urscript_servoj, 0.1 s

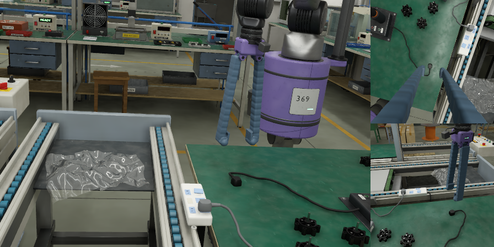R joints 40 42 104 0 33 -45, 565 -443 165, 0 -1 -100, 9 -100 1, 71. Torso joints 251. Camera 1754 -884 613, -93 21 -32, 19 98 8
servoj([0.6899, 0.7401, 1.8157, -0.0073, 0.5820, -0.7785])
rq_move(160)
set_torso([0.251])

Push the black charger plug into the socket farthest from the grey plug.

servoj([0.6804, 0.8005, 1.8452, 0.0086, 0.4947, -0.7999])
rq_move(172)
